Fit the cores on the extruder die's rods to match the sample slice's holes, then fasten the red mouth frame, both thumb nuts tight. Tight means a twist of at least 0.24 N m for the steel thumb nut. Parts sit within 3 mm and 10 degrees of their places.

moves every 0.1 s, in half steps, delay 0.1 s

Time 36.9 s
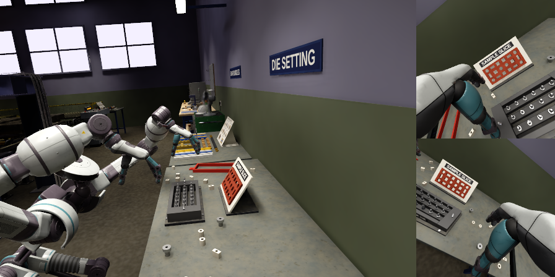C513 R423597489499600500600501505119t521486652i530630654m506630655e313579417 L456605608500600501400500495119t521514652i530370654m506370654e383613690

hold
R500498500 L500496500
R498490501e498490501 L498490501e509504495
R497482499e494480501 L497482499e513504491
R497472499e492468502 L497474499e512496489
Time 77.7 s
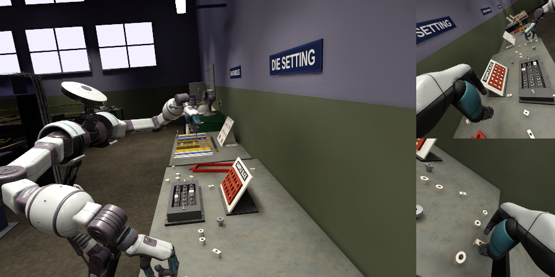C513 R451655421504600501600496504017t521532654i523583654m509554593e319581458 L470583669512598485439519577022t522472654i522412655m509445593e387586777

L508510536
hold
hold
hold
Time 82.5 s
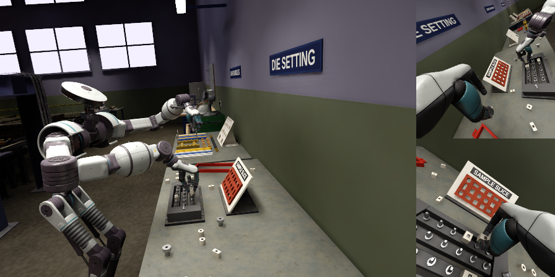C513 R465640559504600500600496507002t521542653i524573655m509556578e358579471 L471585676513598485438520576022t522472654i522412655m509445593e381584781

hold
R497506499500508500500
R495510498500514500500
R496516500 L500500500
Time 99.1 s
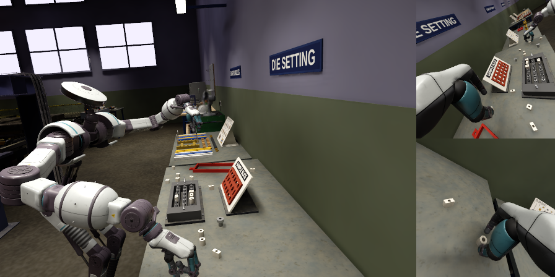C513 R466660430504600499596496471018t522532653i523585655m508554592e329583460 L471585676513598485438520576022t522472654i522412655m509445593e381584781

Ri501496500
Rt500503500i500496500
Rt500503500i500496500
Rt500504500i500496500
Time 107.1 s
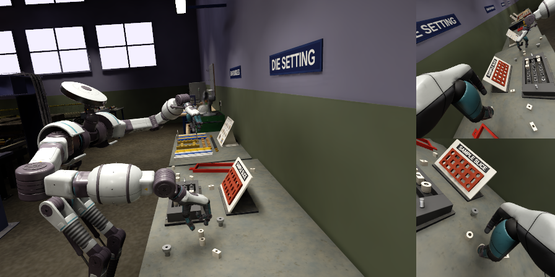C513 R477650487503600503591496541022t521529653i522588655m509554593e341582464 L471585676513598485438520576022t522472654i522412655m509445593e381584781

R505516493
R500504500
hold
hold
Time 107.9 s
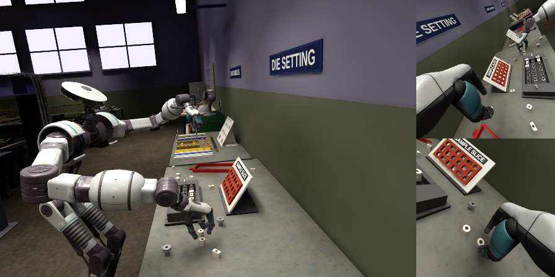C513 R479657484504600502592496539022t521529653i522587655m509554593e343584464 L471585676513598485438520576022t522472654i522412655m509445593e381584781

R500530500t500504500i501495500
R500520500t500503500i501494500
Rt500503500i501494500
Rt500504500i500495500
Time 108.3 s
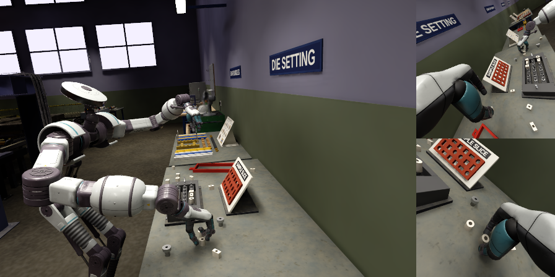C513 R479663484503600502592496539013t522533653i524579655m509554593e343587465 L471585676513598485438520576022t522472654i522412655m509445593e381584781

Rt500504500i501494500
Rt499500500i500498500
Rt500504499i501494498m500500499
Rt501510497i502489496m500499496
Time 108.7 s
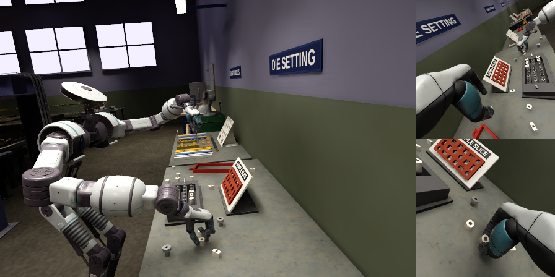C513 R479663484504600502592496539009t521535653i524575656m509554593e343587465 L471585676513598485438520576022t522472654i522412655m509445593e381584781

Rt501514496i502487495
R501496502m500500496
R498474505t501514497i501487496m500500496
R497448515i502487496m500500496
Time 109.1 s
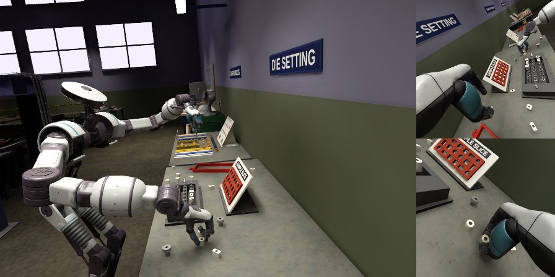C513 R479663484504600502592496539007t521536653i524574654m509554589e343587465 L471585676513598485438520576022t522472654i522412655m509445593e381584781

R493434542m500500496e494468494
R489436572
R486444592i502486496m500500496
R482458598500498500500
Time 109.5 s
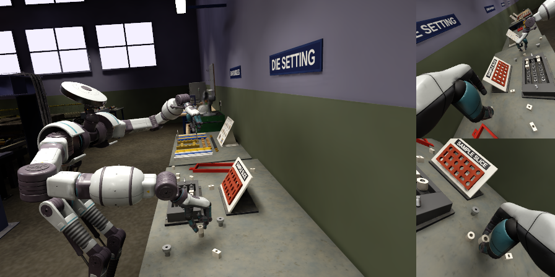C513 R478651492504600502592496539007t521537653i524574655m509554584e342582464 L471585676513598485438520576022t522472654i522412655m509445593e381584781

R484466602m500500497e505484502
R485470603m500501498e511480503
R484472606
R483478607m500502498
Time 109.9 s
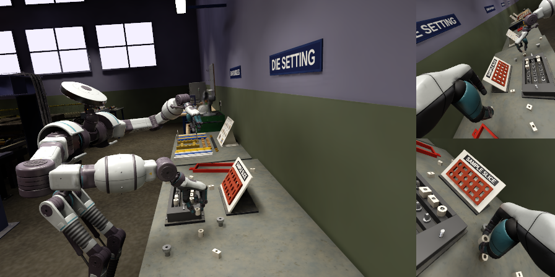C513 R474643513504600501592496540007t521536653i524574655m509554580e342578464 L471584676513598485438520576022t522472654i522412655m509445593e381584781

R483478607
R483482607501498502500e533490514
R483484607e536488517
R483486607e536490517
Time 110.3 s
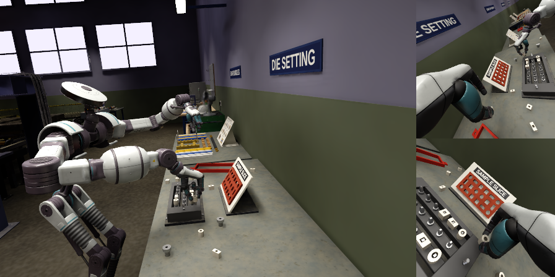C513 R471638536504600501592496540008t521536653i524574655m509556578e347576466 L471585676513598485438520576022t522472654i522412655m509445593e381584781

R483488607e544494522
R484488609e547496525
R484490609500498500500e552498529
R484494609e553500531
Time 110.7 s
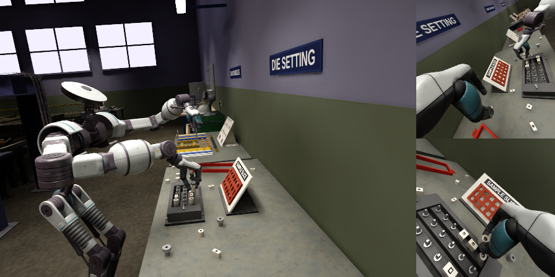C513 R468635559504600501592496540008t521536653i524574655m509556578e356575470 L471585676513598485438520576022t522472654i522412655m509445593e381584781

R483498607e559500538
R484498609e561500542
R481506608e560506545
R483510604e560508547
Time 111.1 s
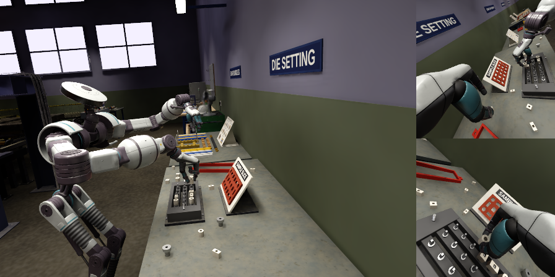C513 R464635582503600501591496541008t521536653i524574655m509556578e369575478 L471585676513598485438520576022t522472654i522412655m509445593e381584781

R485522590502498499500e551514543
R489530567
R495524537
R498512513
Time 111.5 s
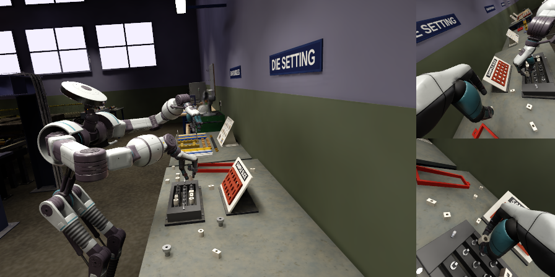C513 R461639601504600501591496541008t521536653i524574655m509556578e380577487 L471585676513598485438520576022t522472654i522412655m509445593e381584781

R499504498500500500500
R499500498
hold
hold
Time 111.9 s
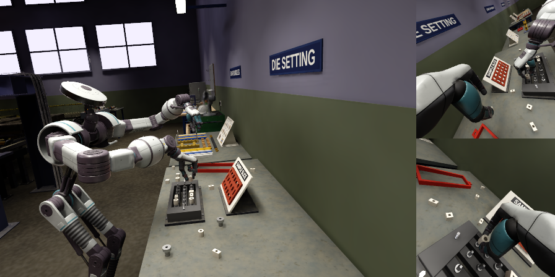C513 R461641602504600502591496541008t521536653i524574655m509556578e381579488 L471585676513598485438520576022t522472654i522412655m509445593e381584781

R503504501
R503508501
R503514501
R503516501
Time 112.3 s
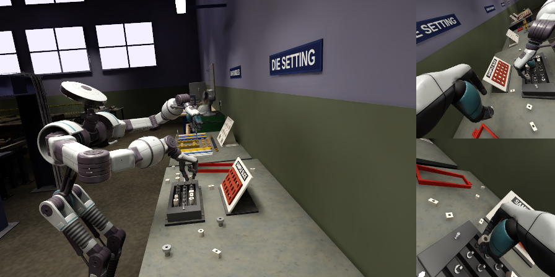C513 R461641603504600502591496541008t521536653i524574655m509556578e381579488 L471585676513598485438520576022t522472654i522412655m509445593e380584781

R500518500
R500520500
R500520500
R500518500
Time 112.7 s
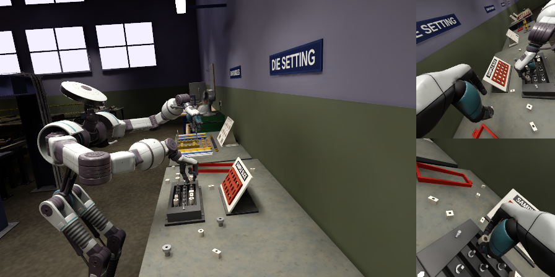C513 R462645603504600502591496541008t521536653i524574655m509556578e381581488 L471585676513598485438520576022t522472654i522412655m509445593e381584781

R500512500
hold
hold
hold
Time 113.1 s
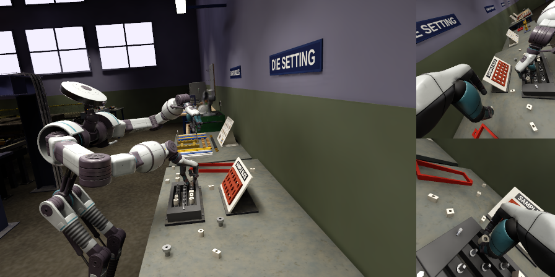C513 R462648603504600502591496541008t521536653i524574655m509556578e381583489 L471585676513598485438520576022t522472654i522412655m509445593e381584781

Rt501507498i501493498
R500502500t499500500i500499500
Rt500499500i500501500
hold
Rt500499500i500501500
Ri500501500
Rt500495500i499505500m500500501
Rt501494500i499508499m500500502
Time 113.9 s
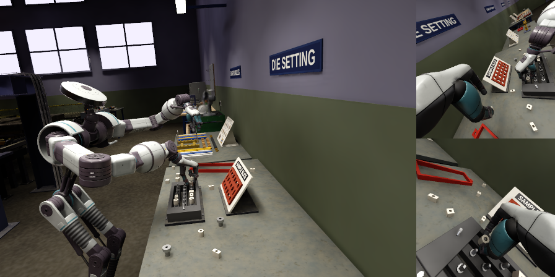C513 R462648603504600502591496541012t521534653i524576655m509556578e381583489 L471585676513598485438520576022t522472654i522412655m509445593e380584781

Rt500497500m500499509
Rt500501500m500498510 Li500501500
R500482500i500501500m500499505e502482499 L512508501500498500500t500503500i500497500
R499454498t500503500m500500503e501468497 L530520502501496502500t499504500i499496500
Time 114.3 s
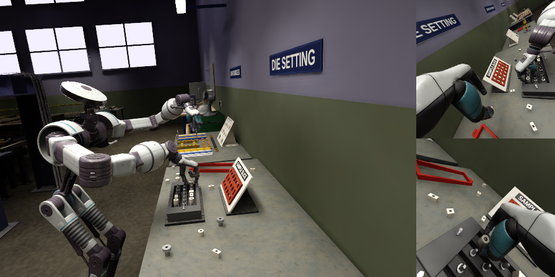C513 R462648603504600502591496541018t521530653i523584654m509554588e381583489 L471585676513598485438520576022t522472654i522412655m509445593e381584781

R499430478500498500500m500500503e482462480 L552534504501492502500t500504500
R501422447502496499500e459458461 L570544503501490502500
R500424420503494496500m500500503e440460448 L579550503502486504500
R499432405503492496500m499500503e428468443 L581552502502486504500
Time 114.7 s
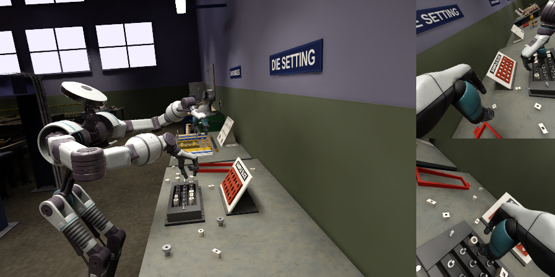C513 R462633596505600502590495543016t521533653i523584655m509554590e377576485 L483592677512598486433518572028t521476654i522409655m509445593e385587778

R499440401502490499500e424480443 L581554502504486503500
R502440399502490499500m500500501e425482449 L582552504504484503500
R501446400502492499500e429484457 L582556506504484503500
R501446397504492498500e429486461 L582554506503486501500
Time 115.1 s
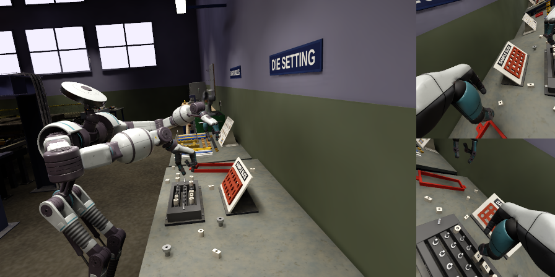C513 R461621575507600504587492549016t521533653i523584655m509554593e362570473 L500603677510599489425515564029t522476654i522409655m509445593e394591771

R500450395504492498500e431492464 L582554506503486501500
R499450394503492496500e433496468 L582554504504484500500
R500454395501492497500e437496472 L581556502505484502500
R502454394501492497500e445498478 L580554505504486503500
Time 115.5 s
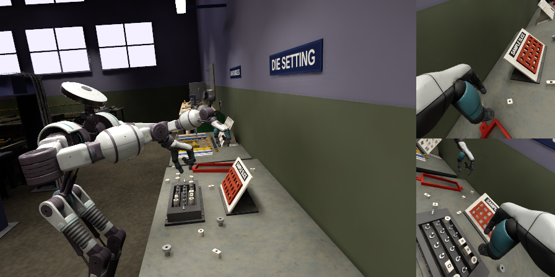C513 R461610553509599506583489554016t521533653i523584655m509554593e347569465 L518615678509599492418512557029t522476654i522409655m509445593e402596762

R502456394502492499500e451500481 L580558505503486501500
R499460394502492499500e455500483 L580562505503484501500
R499454394502492499500e465496489 L580554505503484501500
R501456393503492496500e470498491 L578556506504486503500
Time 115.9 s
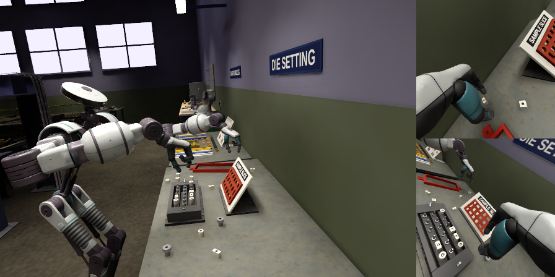C513 R461600530511599508580487559016t521533653i523584655m509554593e336568461 L535627679506600494413509548029t522476654i522408655m509445593e411599751

R500460391503492496500e476498493 L577558504504486500500
R500468391502492499500e484502495 L576570502505484502500
R503462392501492497500e492498498 L577560504504484500500
R501466393501492497500e497494499 L574562503503484501500
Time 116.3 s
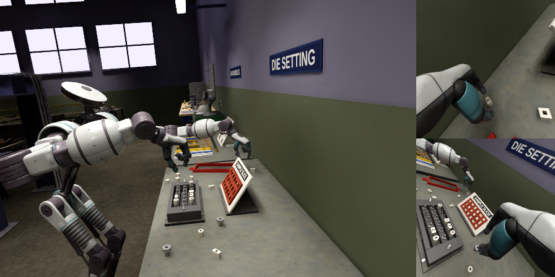C513 R461591507512599511575483564016t521533653i523584655m509554593e330568460 L551639680504600496408505539029t522476654i522408655m509445593e419600737

R499470389502492499500e503494501 L561568504503486501500
R499472389501492497500 L547558502504490498500
R499488401501492497500 L526546502504494498500
R500502420 L512524501
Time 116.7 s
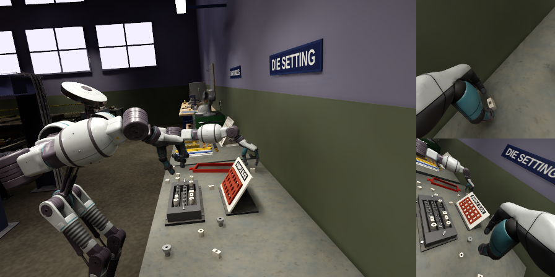C513 R461585484514598514571480568016t521533653i523584655m509554593e329567460 L563652680503600498405503531029t522476654i522408655m509445593e427601720

R500508450500498500500
R500506479498498501500
hold
hold
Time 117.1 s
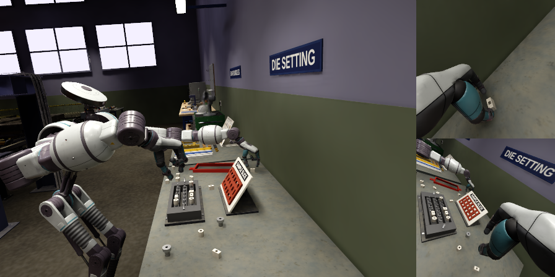C513 R461586475514598514569480570016t521533653i523584655m509554593e331568460 L564654680504600498405504531029t522476654i522408655m509445593e427602718

L500504500t500498500i500501500
L502516499t500494500i501505500
L504530500500502500500t500493500i501506500
L504536500t500494500i501506500
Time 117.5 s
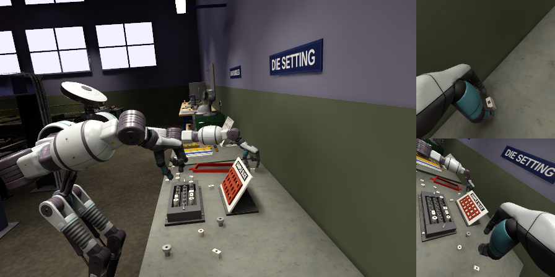C513 R461586475514598514569480570016t521533653i523584655m509554593e331568460 L564656681504600498405504531024t522472654i522411655m509445593e427602718

L502532499t500495500i501506500
L500518500t499495500i500506500
Lt499495500i500506500
Lt500498499i500503499
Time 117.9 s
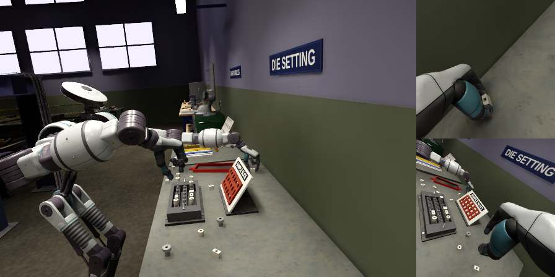C513 R461586475514598514569480570016t521533653i523584655m509554593e331568460 L564661680504600498405504531015t521467654i523417655m509445593e427605715

Lt501492498i501508498m500500497
Lt502487496i502513496m500501496
Lt502486496i502513496m500501496
Lt501485496i502515496m500500496
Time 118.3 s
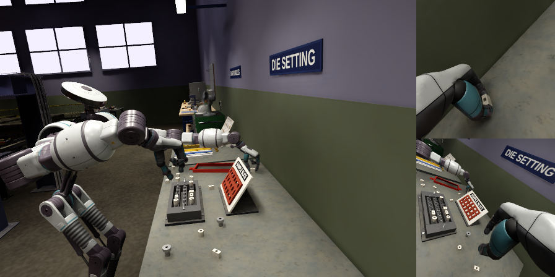C513 R461586475514598514569480570016t521533653i523584655m509554593e331568460 L564661680504600498405504531013t521466653i523419655m509446590e427605715

Lm500500496
L499496498m500500496
L493476495500502500500t502485497m500500496
L483452486500506500500
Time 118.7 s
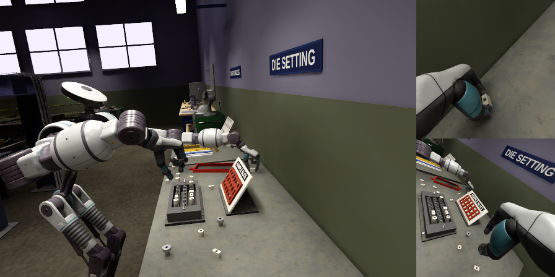C513 R461586475514598514569480570016t521533653i523584655m509554593e331568460 L564661680504600498405504532013t521466653i523419655m509446585e427605715

L457442466500514500500m500500496
L430450447500520500500e473500564
L417462438498524501500m500499497e469504564
L415466435498526501500e474506553
